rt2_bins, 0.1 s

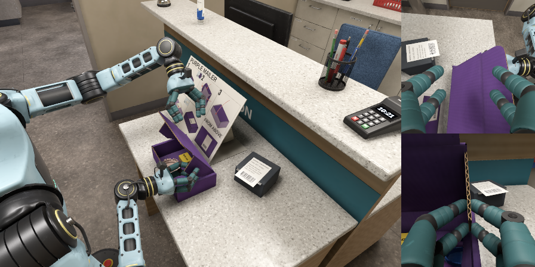R 483 -118 107, 97 -21 -11, -21 -98 -2, 0, tips 19 -6 131, 19 8 130, -19 9 131, -19 -5 131. L 539 -29 264, -19 -69 -70, -98 18 8, 62, tips 18 39 131, 19 -39 131, -19 -39 131, -19 39 131. Base. Camera 153 -554 746, 48 59 -65, 77 -64 0

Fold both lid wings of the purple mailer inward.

0 128 128 128 128 128 128 255 128 128 128 128 128 128 128 128 128 128 128 128 122 129 125 128 132 128 113 128 128 128 128 128 128 128 128 128 128 128 128 128 128 128
